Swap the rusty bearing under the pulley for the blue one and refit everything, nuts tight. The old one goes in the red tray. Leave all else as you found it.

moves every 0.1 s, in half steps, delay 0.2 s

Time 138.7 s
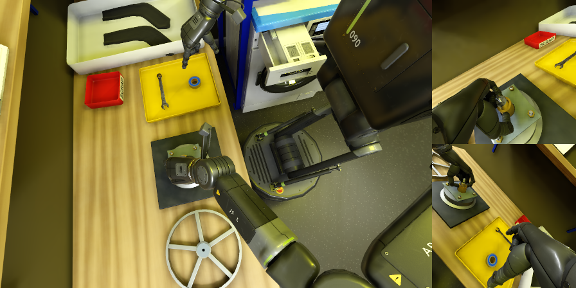C572 R480631366500600500412500452072t515488623i515605624m506543575r490540566l478539560e529573452 L466657286496595530600502505016t517476607i517432608m507457566r491460559l479460554e540582218

L500440500i502510496m500499498
L503422500t501491496r500499499l500499499
L502416499m500499499r500498499
L499424496m500499499e503450490
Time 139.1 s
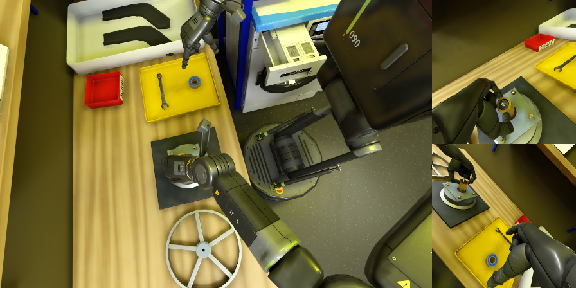C572 R480631366500600500412500452072t515488623i515605624m506543575r490540566l478539560e529573452 L466650286496595529600502506016t517476607i518433608m507456564r490459557l479459552e540579217

L491438484t500494497i501507497
L485454469t500493497i501508497
L475474453t500492497i501509497
L467488442i501510496
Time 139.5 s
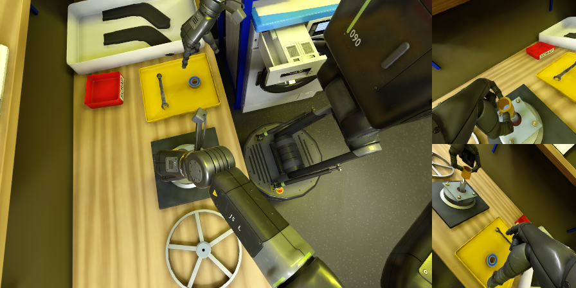C572 R480631366500600500412500452072t515488623i515605624m506543575r490540566l478539560e529572452 L464636285496596529600503505017t517476607i517432608m506455563r490457556l478458551e541570215

L459496428
L454498417t501491496i502510496
L454500417e505490496
L460508430
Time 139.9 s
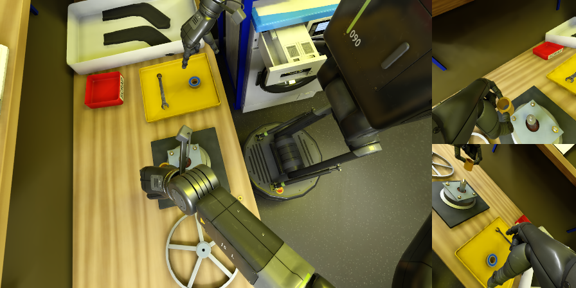C572 R480631366500600500412500452072t515488623i515605624m506543575r490540566l478539560e529573452 L457634273496595529600502505017t517475607i517432608m506455563r490457556l478458551e543567213

L468526444
L476546458
L485562474
L495574486
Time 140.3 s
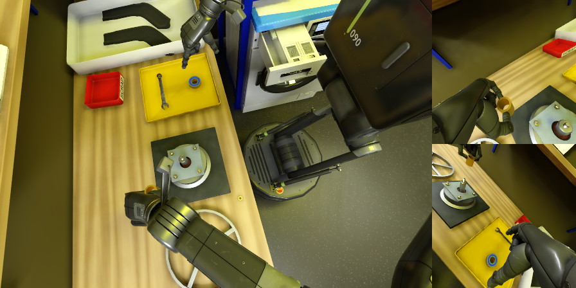C572 R480631366500600500412500452072t515488623i515605624m506543575r490540566l478539560e529572451 L449638259496595530600502505017t517475607i517432608m506455563r490457556l478458551e543567213

L500588497e487546520
L502594499e483550525
L502586499e488548524
L503572498e491544522
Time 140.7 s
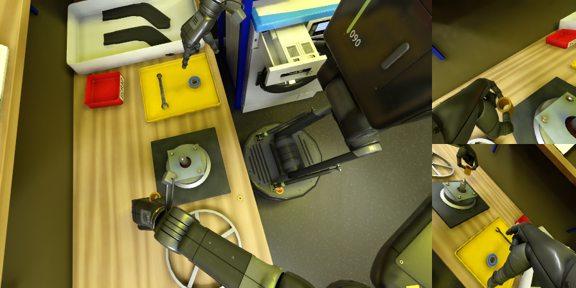C572 R480631366500600500412500452072t515488623i515605624m506543575r490540566l478539560e529572452 L447652257496595530600502505017t517475607i518432608m506455563r490457556l478458551e541576216

L502550499
L502530499
L502512499
L503504500
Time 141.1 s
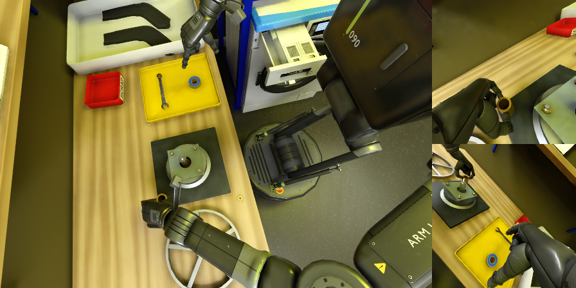C572 R480631366500600500412500452072t515488623i515605624m506543575r490540566l478539560e529573452 L447668257496595530600502505017t517475607i518432608m506455563r490457556l478458551e539585220

L502500499
hold
hold
R493510500t500503501i500493502 Lt500494497i501508497
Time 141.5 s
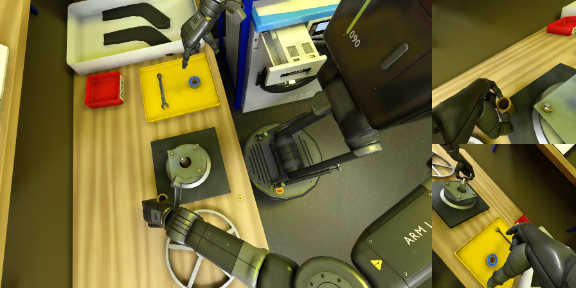C572 R480631366500600500412500452072t515488623i515605624m506543575r490540566l478539560e529573452 L447669257496595530600503505017t517475607i518432608m506455563r490457556l478458551e538586221

R482526503500502500500t500508501i500487501 Lt500498499i500503499
R469542508502504499500t500511501i500485498 Lt500501500i500499500
R460550510502506499500t500512500i500489494 L503496500t500502500i500499500
R453552510502508499500t500510497i500490486 L503484500t499502500i500498500
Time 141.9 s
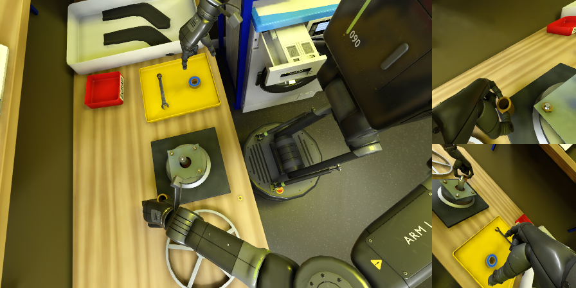C572 R478633366500600500412500453064t515491624i515597626m506543575r490540566l478539560e529574451 L447669257496595530600503505017t518475607i517432608m506455563r490457556l478458551e538586221

R450550512500508500500t500510491i501489485 L502464499t500503500i500498500
R444540514500508500500t500512483i501490489 L502438499t499505500i499494500m500501502r500501501l500501501
R436530518502510499500t500509486i501490496 L503420500t499508502i499491501m500501505r500503503l500501504
R420514520500512497500t501510491i501494499 L504412499498502501500i499493501m500502507r500502506l500501503e512446476
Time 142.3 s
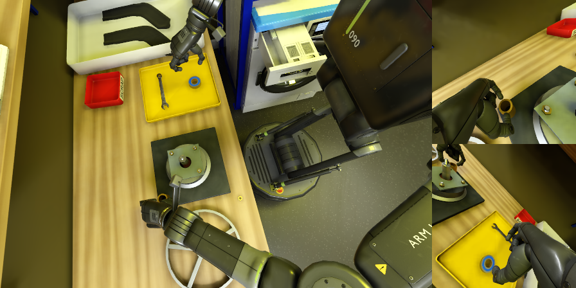C572 R467645369501600501410502457037t516509618i516578609m506543575r490540566l478539560e525577448 L447665257496595529600503506022t517479607i517429608m506455563r490457556l478458551e539585220

R409504522500512497500t501510497i500495500 L508416497498506501500m500501507l501501505e513446478
R403502524502514499500t501510499i500496500 L511424492494514502500t499501500m500500506r500500503l501501504
R407512522502514499500t500505498i501492497m500500498r500501499l501500499 L517434490490520500500r500500502l501501504
R415524520502512499500t500497500i500498500m500500499l501500500e463512460 L523444488488526501500r500500502l500500502
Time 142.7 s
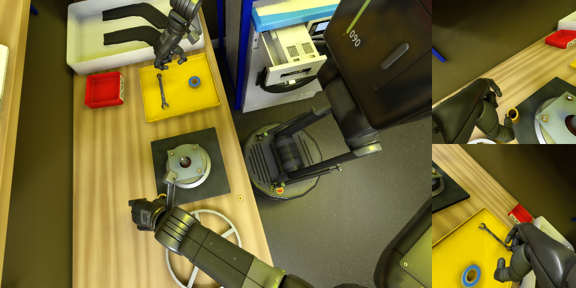C572 R450649374504600501407504465019t517522607i517569607m506543575r490540566l478539560e519579443 L448649256496596528600504503032t516486609i516421609m506457571r490460562l478460556e541575215

R429536518502510499500t501500500e465514459 L529452486487530502500m500500501r500500502
R448550514502508499500t501502501m500500501e471520461 L533456483484534502500r500500502l500500501
R467560509t500504500r500500501e481526467 L531454482482534503500r500500502
R485554506t500510497i502490496m500500499r500500499l500500499 L531454482482536503500
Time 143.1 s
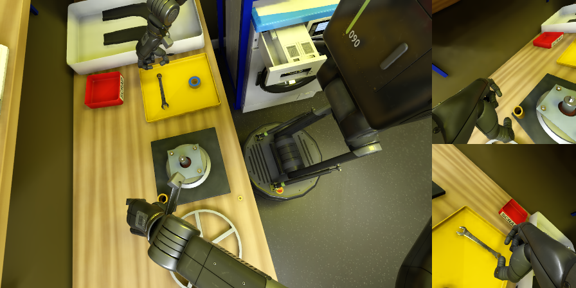C572 R434655377506600501404506472016t517524606i517566607m506543574r490541566l479539559e512582435 L452638253499598520599504484032t515486608i516421609m506457574r490460564l478461559e545569211

R497540502501502502500t500501500i500500501m500501500r500499500l500499500 L531454482482536503500
R502522499i499502501 L533458483484534502500
R502510499i499505502m500500501r500500501l500500501 L526460485486530501500
L522472489488522501500
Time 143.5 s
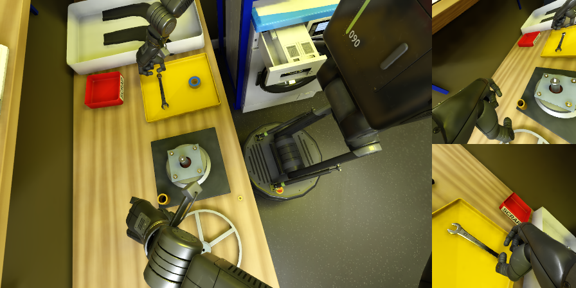C572 R431665379506600502404507474009t517530605i518563607m506544574r490540566l479539559e509586430 L458630249500600508592503460032t515486608i516421609m506457574r490460566l478461560e550565207

L514480492493514500500
L509490496
L503494498497502500500
L503496500498502501500
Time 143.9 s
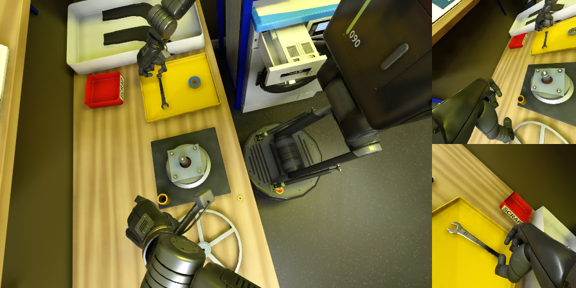C572 R431666379506600502404506474013t517527606i517567608m506543574r490540566l479539560e509587430 L462625247500600501586500448032t515486608i516421609m506457574r490460566l478461560e553563205

hold
hold
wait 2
R503510500
R504526502
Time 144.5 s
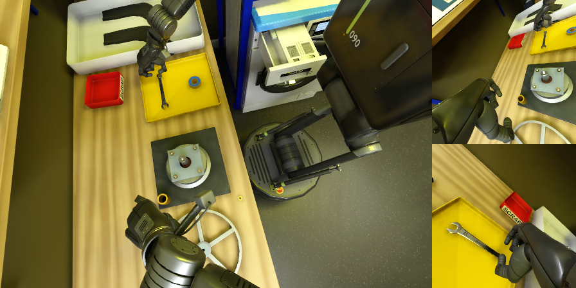C572 R431666378506600502404506474013t517527606i517567608m506543574r490540566l479539560e509587430 L462624247500600500585500447032t515486608i516421609m506457574r490460566l478461560e553563205

R506544501
R504550502
R504546502
R501534502
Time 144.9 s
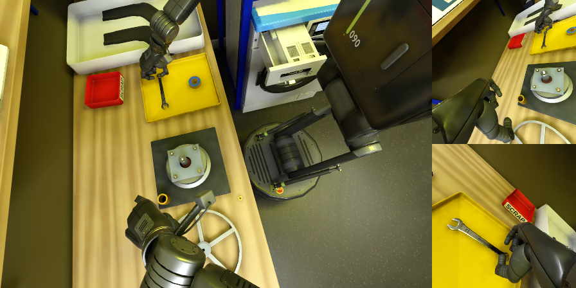C572 R431672379506600502404507474013t517527606i517567608m506543574r490540566l479539560e509589428 L462624247500600500585500447032t515486608i516421609m506457574r490460566l478461560e553563205

R503518500
hold
R504502499
hold
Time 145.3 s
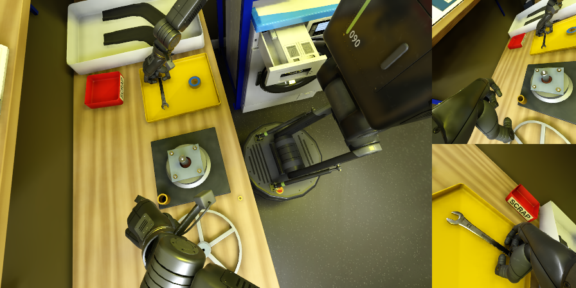C572 R431678379506600502404506474012t517527606i518566607m506543574r490540566l479539560e509593426 L462624247500600500585500447032t515486608i516421609m506457574r490460566l478461560e553563205

hold
Rt500505500i500496501
hold
Ri500495500
Rt500502500i501495500
Ri500495500
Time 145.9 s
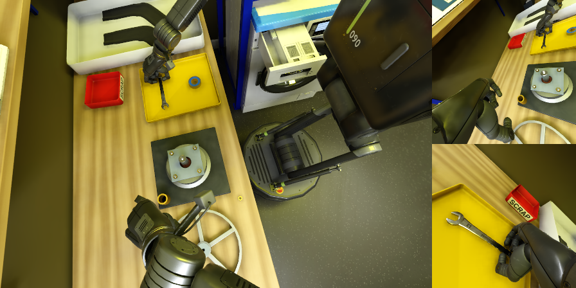C572 R431678379505600502404506474008t517531606i518564608m506543574r490540566l479539560e509593426 L462624247500600500585500447032t515486608i516421609m506457574r490460566l478461560e553563205

Rt500502500i500496501
Rt500503500i500496501
Rt500501500i500500501 L502498499
Rt501502498i501497498m500500499r500500499l500500499
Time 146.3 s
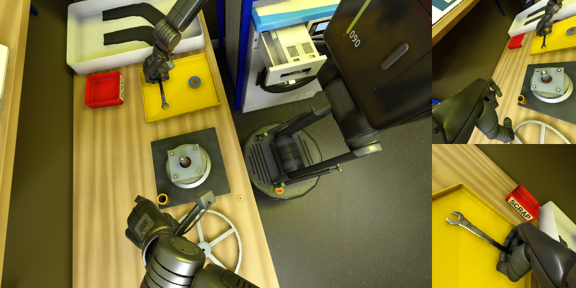C572 R431678379506600502404506474002t517533607i518558608m506543574r490540566l479539560e509593426 L462624247500600500585500447032t515486608i516421609m506457574r490460566l478461560e553563205

Rt501504498i501496498m500500498r500500498l500500498
hold
Rt500503499r500500498
Rm500500499
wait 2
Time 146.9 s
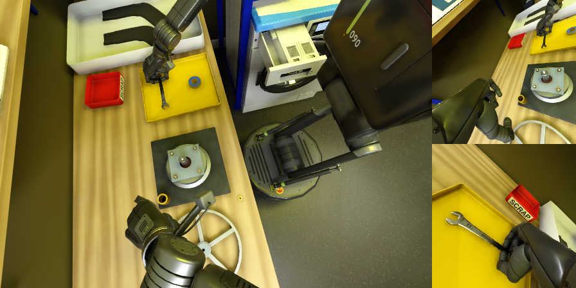C572 R431678379506600502404506474001t518534606i519557607m506543572r490540564l479539558e509593426 L462624247500600500585500447032t515486608i516421609m506457574r490460566l478461560e553563205

R504500499
R504496499
R504492499
R503490500
R503488500
R503490500
hold
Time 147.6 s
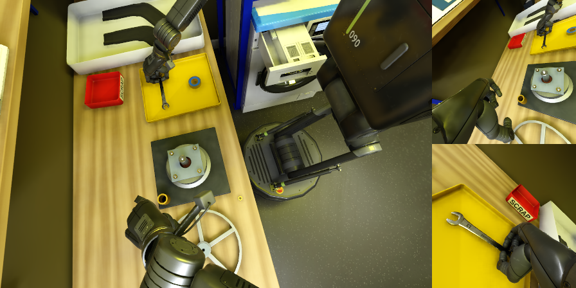C572 R431677379506600502404506474001t518534606i519557608m506543572r490540564l479539558e509593426 L462625247500600500585500447032t515486608i516421609m506457574r490460566l478461560e553563205

R500494500 L503498500
hold
hold
Rt500504498i500496498l500500499
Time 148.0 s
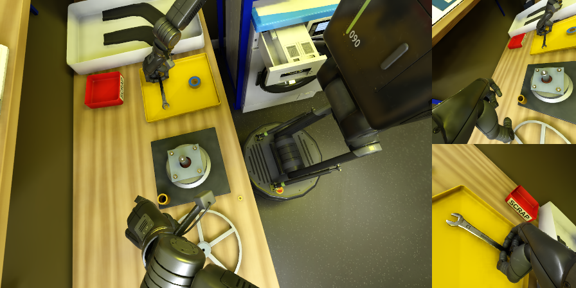C572 R431677379506600502404506474001t518534606i519557608m506543572r490540564l479539558e509592427 L462624247500600500585500447032t515486608i516421609m506457574r490460566l478461560e553563205

R503496500
hold
Ri501495497
hold
Rt501506498i501494497m500500499r500501499
R502496499
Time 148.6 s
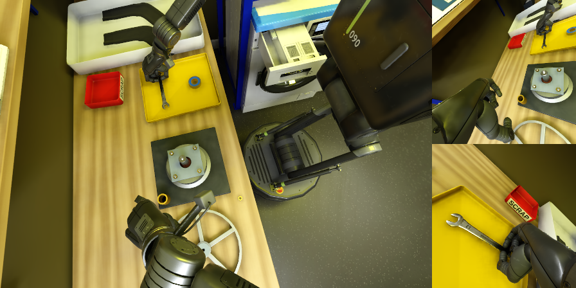C572 R431676379506600502404506474001t517534606i518557608m506543571r490540563l478539557e509592427 L462624247500600500585500447032t515486608i516421609m506457574r490460566l478461560e553563205

Rt501507497i501493497
Rt501508496i502492496l501501499
hold
R503496500t501510495m500501499
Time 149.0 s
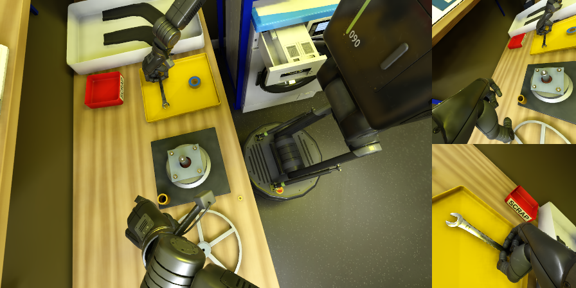C572 R431676379506600502404506474000t518535607i519556607m506543571r490541563l478539557e509592427 L462624247500600500585500447032t515486608i516421609m506457574r490460566l478461560e553563205

hold
Rt501511494i501492496m500500499r500500499
hold
Rt501512492i500491495
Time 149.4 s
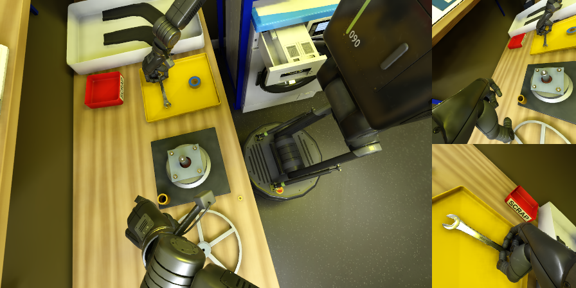C572 R431676379506600502404506474000t518535607i520555607m506544570r490541563l479540556e509592427 L462624247500600500585500447032t515486608i516421609m506457574r490460566l478461560e553563205

hold
Rt501514491i500491495l500500499
hold
R502496499t502516490i502490495m500500499r500500499
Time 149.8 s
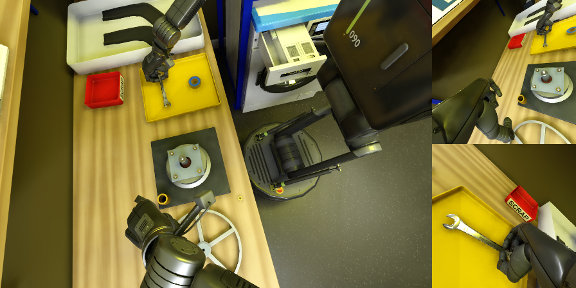C572 R431676379506600502404506474000t518534608i519554606m506544569r490541562l479540556e509592427 L462624247500600500585500447032t515486608i516421609m506457574r490460566l478461560e553563205

hold
Rt502517489i502490495
Rt502514491i502489494
Ri502488494
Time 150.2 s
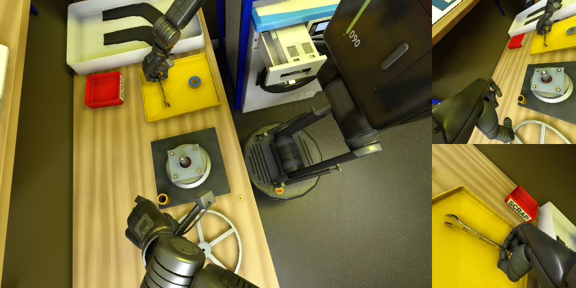C572 R431676379506600502404506474000t518537607i519552605m506543569r490541561l479540555e509592427 L462624247500600500585500447032t515486608i516421609m506457574r490460566l478461560e553563205

Rt502515491i502487493r499501499l500500499
Rt502516490i502487492
Rt503517489i503486491m500501499
R503494500
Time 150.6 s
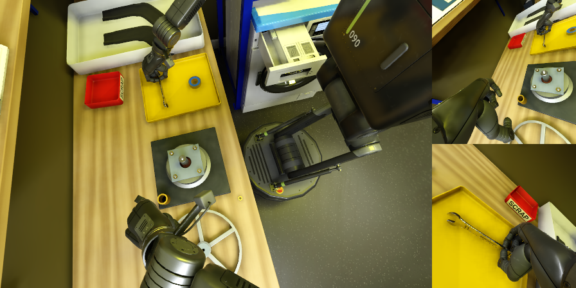C572 R431676379506600502404506474000t518538606i520552606m506543568r490541561l479540555e509592427 L462625247500600500585500447032t515486608i516421609m506457574r490460566l478461560e553563205

R503480500t503518488i503485490r500500499
R501464502498502501500i503484490m500500499
R500440500t503519487l500501499e500470517
R503426498t503520487i503483489m500500499r500500499e503464520
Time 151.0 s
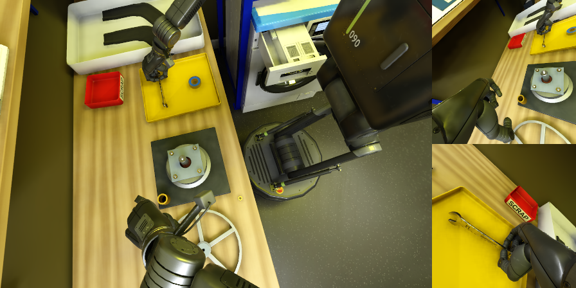C572 R431675379506600502404506474000t518539606i519552607m506544567r490542560l478540554e509592428 L462625247500600500585500447032t515486608i516421609m506457574r490460566l478461560e553563205

R508420494500502497500t504520486i504483488m500500499e500462517
R514424489501504494500
R526434478500510490500t504521485i504482487m500500499r500501499l501500499
R537446465502514486500
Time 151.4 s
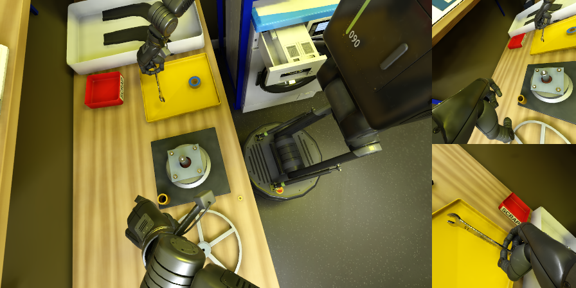C572 R431662379506600501403506476000t518539606i519552607m506544566r490542559l478541553e510585432 L462624247500600500585500447032t515486608i516421609m506457574r490460566l478461560e553563205

R548452454501520482500t504522484i505481486m500500499r500501499
R558456444502524479500i505481485r500500499
R570462436501530472500
R576468428498536464500t504523482i505480484m500500499r500500499l500500499
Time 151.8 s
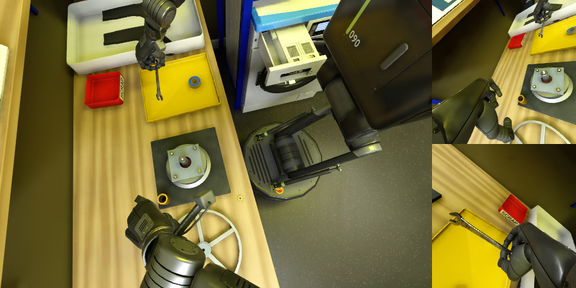C572 R438651373515599501402515485000t518539606i519552607m507544565r490542558l479541552e509581432 L462624247500600500585500447032t515486608i516421609m506457574r490460566l478461560e553563205

R578478427493540460500e472498459
R578488427491540457500e475500459
R576498431488540457500t504524482i505479483m500501499r500501499e479508461
R574504435487540455500t505525481i506478482l500501500
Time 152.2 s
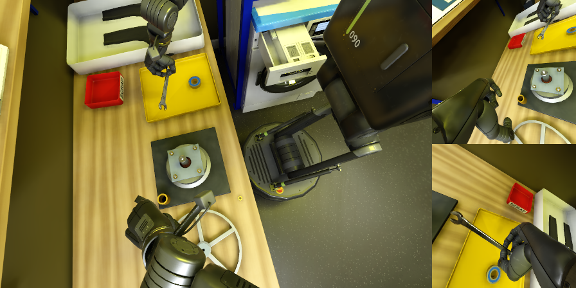C572 R453644359535593494407536507000t518539606i519552607m507544564r490542557l478541552e504580426 L462625247500600500585500447032t515486608i516421609m506457574r490460566l478461560e553563205

R569506439485542456500
R563504444485542459500
R555504450483544460500
R550502453481544461500
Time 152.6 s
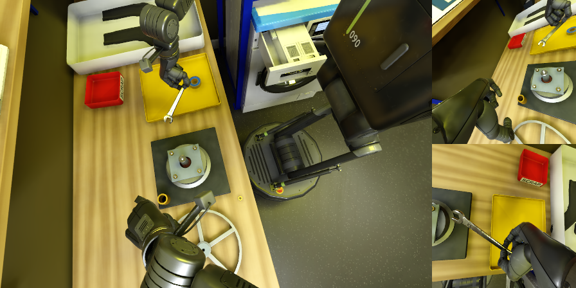C572 R467644347555580476424559525000t518539606i519552607m507545563r490543556l478542551e501583419 L462625247500600500585500447032t515486608i516421609m506457574r490460566l478461560e553563205

R545498457483544463500
R543496461484544465500
R538494464484546465500
R533492468482546466500e516518518
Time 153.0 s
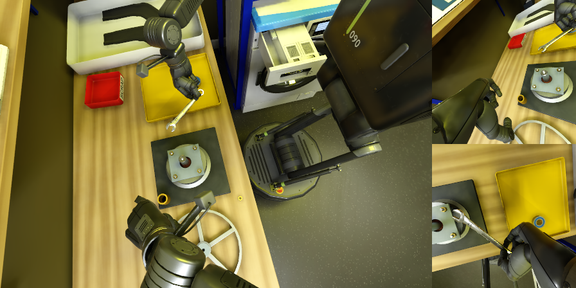C572 R479644334562557447456582537000t518540606i519552607m507545563r490543556l478542551e502588418 L462625247500600500585500447032t515486608i516421609m506457574r490460566l478461560e553563205

R529492471483542470500
R527492475485538474500
R519494481487530480500
R513494488492518486500
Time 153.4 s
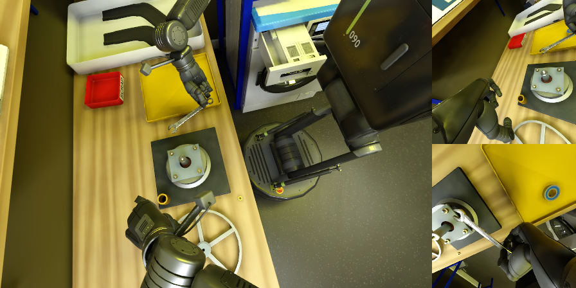C572 R485643327555538425485592536000t518540606i519552607m507545563r490543556l478542551e505592421 L462625247500600500585500447032t515486608i516421609m506457574r490460566l478461560e553563205

R508496494495510494500
hold
R503498500
R503498500500500500500
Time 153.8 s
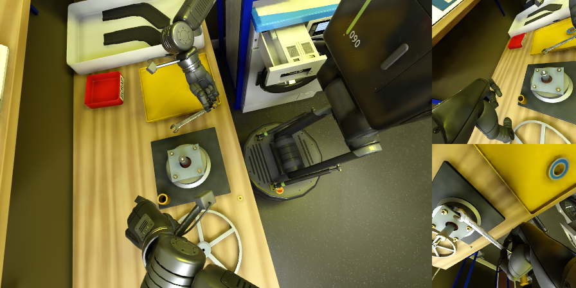C572 R488641322544526414504595530000t519540606i519552607m507545563r490543556l478542551e507595423 L462624247500600500585500447032t515486608i516421609m506457574r490460566l478461560e553563205

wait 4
R501500502
hold
hold
hold
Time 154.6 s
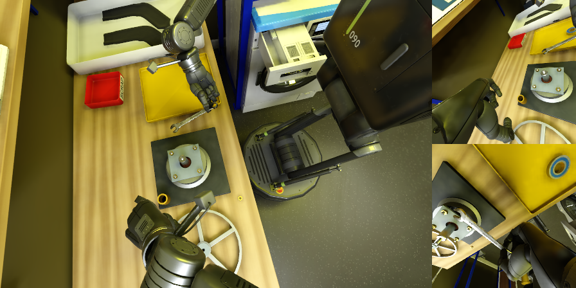C572 R488641322543525413505595530000t519540606i519552607m507545563r490543556l478542551e507595423 L462625247500600500585500447032t515486608i516421609m506457574r490460566l478461560e553563205

R504500489501506502500
R507504475502512503500
R510508453502520503500
R511512434505526504500
R517516418506534505500
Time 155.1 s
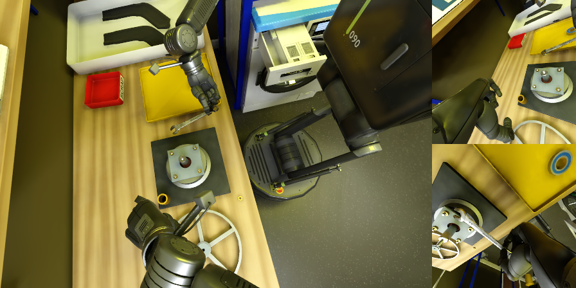C572 R488642319538527411505595531000t519540606i519552607m507545563r490543556l478542551e507595423 L462625247500600500585500447032t515486608i516421609m506457574r490460566l478461560e553563205

R516518411506538505500
R517516418505534504500t504524482i506478481l500500499
R514514428505530504500
R510514446505524504500e499532451
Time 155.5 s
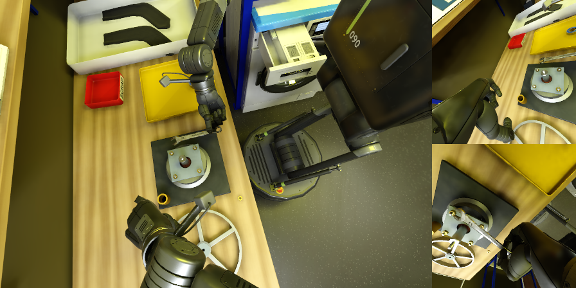C572 R489646305520530407509594533000t519540606i519552607m507545563r490543556l478542551e504599414 L462625247500600500585500447032t515486608i516421609m506457574r490460566l478461560e553563205

R507518460502518503500e529576456
R501522482501510502500e539578471
R500526497e529550486
R498516501501502502500e509514496
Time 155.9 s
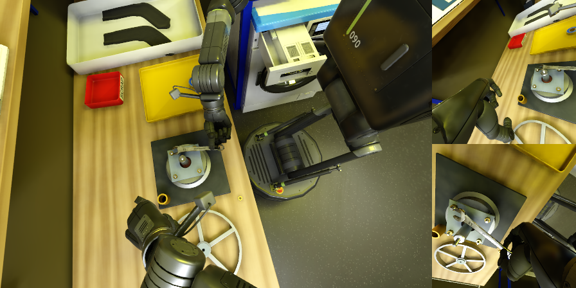C572 R491650292502533406513593533000t519540606i519552607m507545563r490543556l478542551e505607404 L462625246500600500585500447032t515486608i516421609m506457574r490460566l478461560e553563205

R501510502
hold
hold
hold
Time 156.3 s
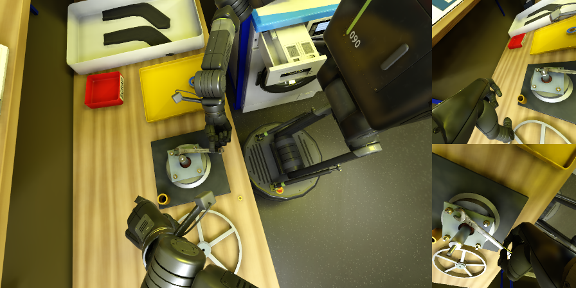C572 R490654291501534406513593534000t519540606i519552607m507545563r490543556l478542551e508613402 L462625247500600500585500447032t515486608i516421609m506457574r490460566l478461560e553563205

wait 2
R500498500500502500500
R496498498
R495498496500504500500
R496496498
R496498501
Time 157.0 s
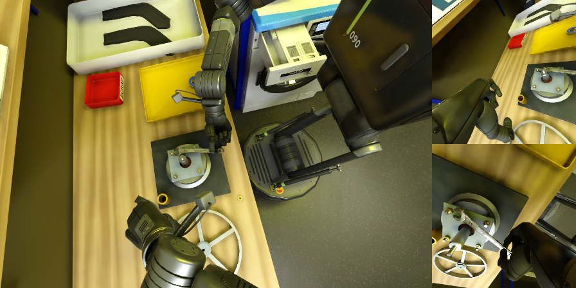C572 R490654291500534406514593534000t519540606i519552607m507545563r490543556l478542551e508613402 L462625247500600500585500447032t515486608i516421609m506457574r490460566l478461560e553563205

R496498501
R493498500
R488498501
R486498501
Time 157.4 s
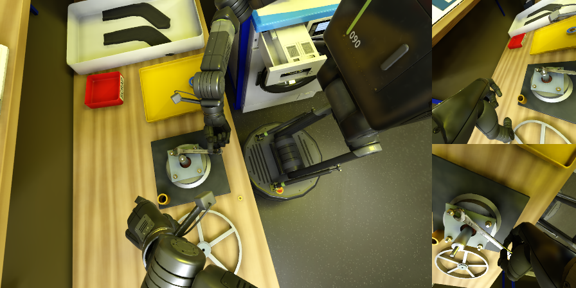C572 R489654290499534406514593534000t519540606i519552607m507545563r490543556l478542551e508613401 L462625247500600500585500447032t515486608i516421609m506457574r490460566l478461560e553563205

R505498504
hold
hold
hold
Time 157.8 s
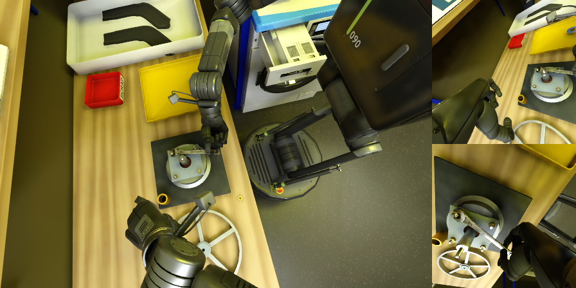C572 R488654290499534406514593534000t518540605i519552607m507545563r490543556l478542551e508613400 L462625247500600500585500447032t515486608i516421609m506457574r490460566l478461560e553563205

hold
hold
R504496502t503523483i506477480
R507496502
